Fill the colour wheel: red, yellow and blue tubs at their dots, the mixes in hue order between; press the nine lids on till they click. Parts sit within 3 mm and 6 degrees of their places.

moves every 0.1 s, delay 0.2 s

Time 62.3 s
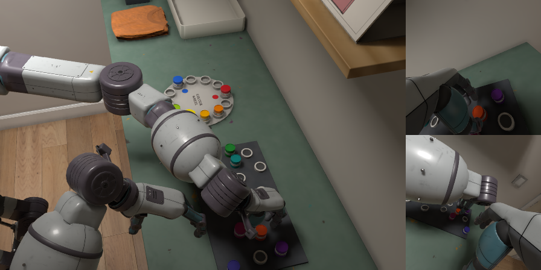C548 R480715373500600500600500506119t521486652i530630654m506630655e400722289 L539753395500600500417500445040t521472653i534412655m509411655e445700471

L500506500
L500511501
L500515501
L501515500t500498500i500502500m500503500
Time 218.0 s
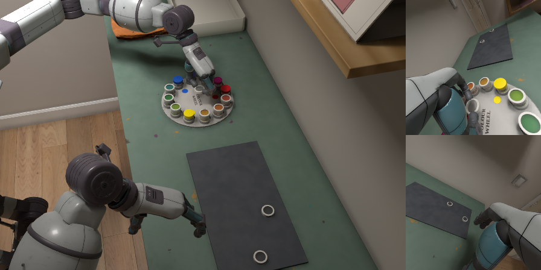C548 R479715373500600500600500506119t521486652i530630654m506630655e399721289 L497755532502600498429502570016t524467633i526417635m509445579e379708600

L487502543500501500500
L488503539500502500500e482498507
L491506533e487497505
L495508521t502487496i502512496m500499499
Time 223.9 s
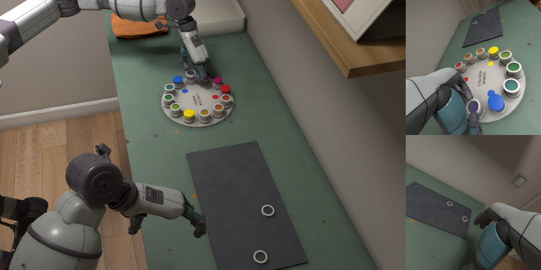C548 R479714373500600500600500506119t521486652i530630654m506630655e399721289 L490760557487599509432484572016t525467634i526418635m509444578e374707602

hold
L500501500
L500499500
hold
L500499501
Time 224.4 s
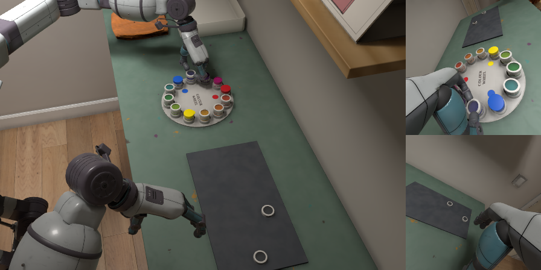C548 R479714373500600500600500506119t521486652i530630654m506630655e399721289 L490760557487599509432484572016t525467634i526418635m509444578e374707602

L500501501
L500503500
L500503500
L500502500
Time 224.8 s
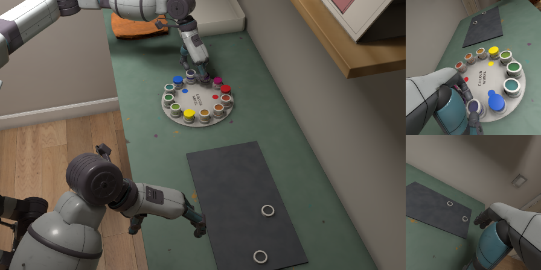C548 R479714373500600500600500506119t521486652i530630654m506630655e399721289 L490760558487599509432484572016t525467634i526418635m509444578e374707602

hold
hold
hold
hold
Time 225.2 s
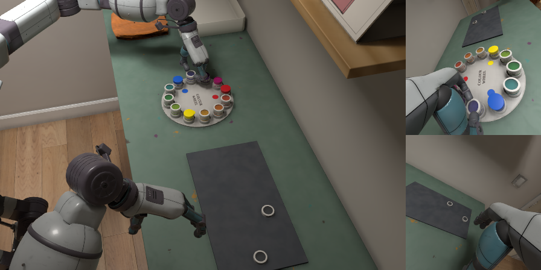C548 R479714373500600500600500506119t521486652i530630654m506630655e399721289 L490761557487599509432484572016t525467634i526418635m509444578e374707602

L500501500
L500502500t500490496i501509497
Lt500497499i500503499
Lt500501500i500499500
hold
Lt500501500i500499500
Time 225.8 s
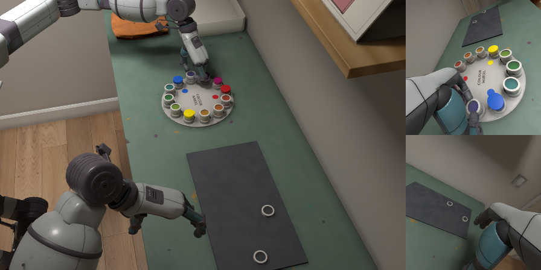C548 R479714373500600500600500506119t521486652i530630654m506630655e399721289 L490761558486599509432484572016t525468634i526418635m509444578e374707602

Lt500502500i500499500
Lt500504500i500497500
Lt500506500i499493500m500501504
Lm500502509
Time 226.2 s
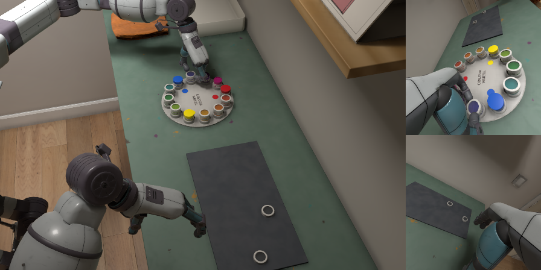C548 R479714373500600500600500506119t521486652i530630654m506630655e399721289 L490761557487599509432484572019t525470634i526416635m509444578e374707602

Lt499502500m500502509
L500499499m500501509
L501491497m500500506
L503483493500499500500
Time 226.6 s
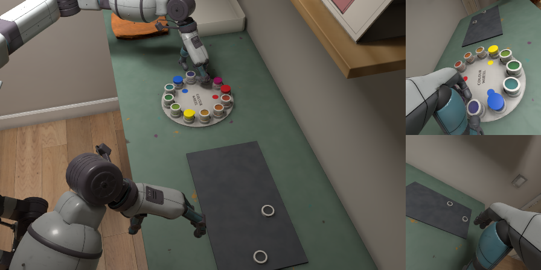C548 R479714373500600500600500506119t521486652i530630654m506630655e399721289 L490761557486599509432484572026t525475634i525409635m509446587e374707602

L508483480499497499500m500499502
L514487466499495499500
L518492457500495499500e521496490
L519496453500495498500
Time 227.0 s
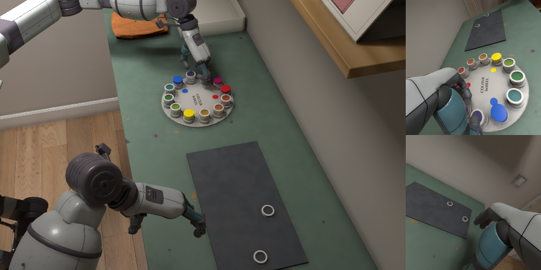C548 R479714373500600500600500506119t521486652i530630654m506630655e399721289 L492755551487599508430485570026t524474634i525409635m509446592e376706602

L519499452500494498500
L519500452499494498500
L520500451499494498500e527500483
L520500451499494497500e527498482
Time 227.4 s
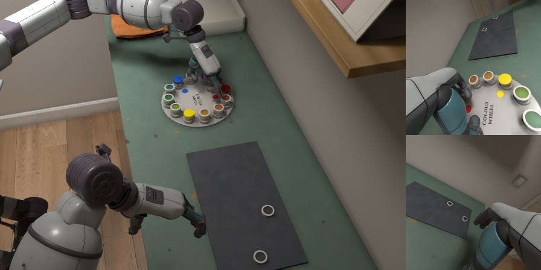C548 R479714373500600500600500506119t521486652i530630654m506630655e400721289 L501753531488599507424486563027t524474634i525409635m509445593e387706596

L519499451500495497500e528500480
L519500452500495498500e527502479
L519500452499494498500e528500477
L520500452499494497500e527500476
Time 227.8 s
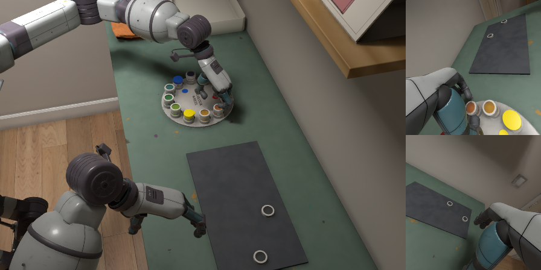C548 R479715373500600500600500506119t521486652i530630654m506630655e399721289 L509753510490599505419489557027t524474634i525409635m509445593e399706588

L519500451499494497500e529498473
L519500451499495497500
L519500452500495497500
L519501452500494498500
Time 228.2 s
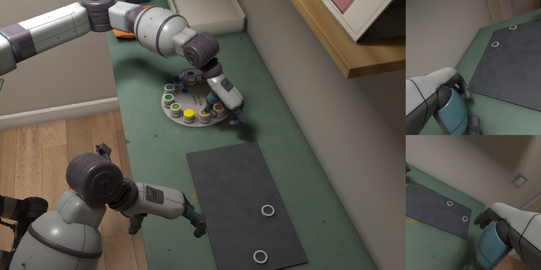C548 R479715373500600500600500506119t521486652i530630654m506630655e399721289 L518753489492600503413492549027t524474634i525409635m509445593e412705577

L519500452500494498500e527498465
L520500452499494497500e526497464
L520499452499494497500e524498463
L519500452500495497500e524499460
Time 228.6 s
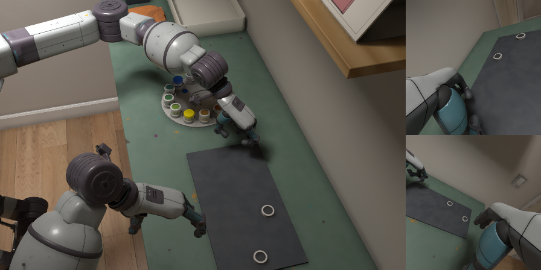C548 R480714373500600500600500506119t521486652i530630654m506630655e400721289 L526753468494600502409494542027t524474634i525409635m509445593e424705562

L519500451500495497500e522497459
L519501451500494498500
L520500452499494498500
L519501452499494497500
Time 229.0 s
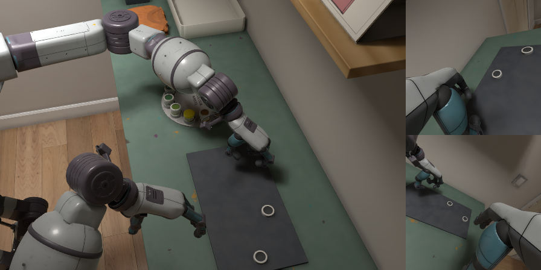C548 R479715373500600500600500506119t521486652i530630654m506630655e400722289 L535753446497600501406497534027t524474634i525409635m509445593e435704545

L519505452500494497500e515500451
L518510454500494497500e513500451
L515516463500495497500e508505461
L511521474500496498500
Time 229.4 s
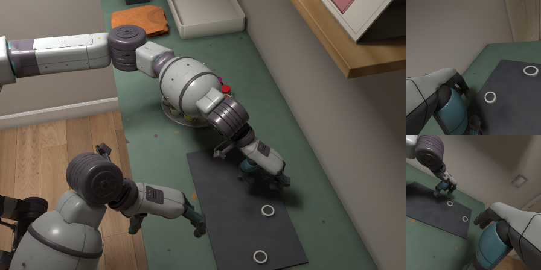C548 R479714373500600500600500506119t521486652i530630654m506630655e400721289 L543755425499600500403499525027t524474634i525409635m509445593e443704523

L507520488500497498500
L502516497
L500509500
hold
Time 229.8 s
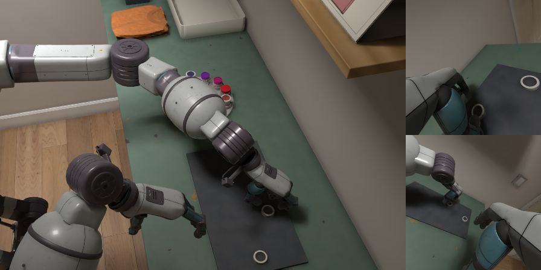C548 R480715373500600500600500506119t521486652i530630654m506630655e399721289 L547762416501600500402501520027t524474634i525409635m509445593e445707509

L500501500
hold
hold
hold
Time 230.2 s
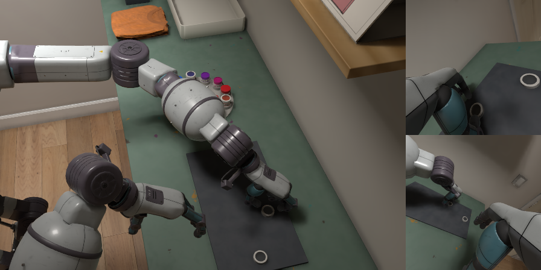C548 R479714373500600500600500506119t521486652i530630654m506630655e399721289 L547764416502600500402502520027t524474634i525409635m509445593e445709509

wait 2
L500505500
L500510500
L500512500
L500511501
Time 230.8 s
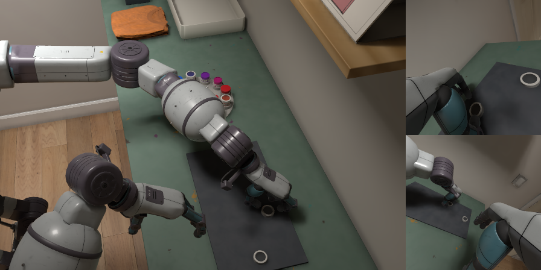C548 R479714373500600500600500506119t521486652i530630654m506630655e399721289 L547765416502600500402502520027t524474634i525409635m509445593e445709510

L500512501
L500512500
L500509500e500501500
Lt500496500i500504500
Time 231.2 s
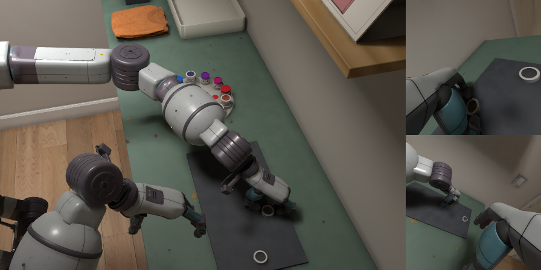C548 R479714373500600500600500506119t521486652i530630654m506630655e399721289 L547770416502600500402502520027t524474633i525409635m509445593e445712509

Lt500495500
hold
Li500505500
hold
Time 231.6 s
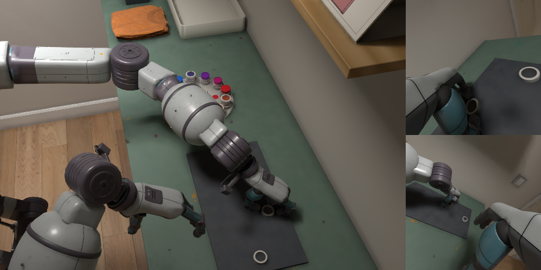C548 R479714373500600500600500506119t521486652i530630654m506630655e400722289 L547770416502600500402502520025t524473633i525410635m509445593e445712510

hold
Lt500502500i500505500
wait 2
Li500504501
hold
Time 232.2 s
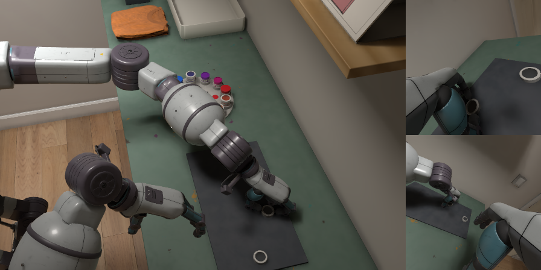C548 R479714373500600500600500506119t521486652i530630654m506630655e400722289 L548770416502600499402502520023t524473632i525413634m509445593e445712509

hold
Li500504501
hold
hold
Li500505501
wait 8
Lt500499500i500502499
Lt501494499i501507498m500500497
Lt501489498i502511496m500501496
Lt501489498i502511497
Lt501489498i501510497m500500496
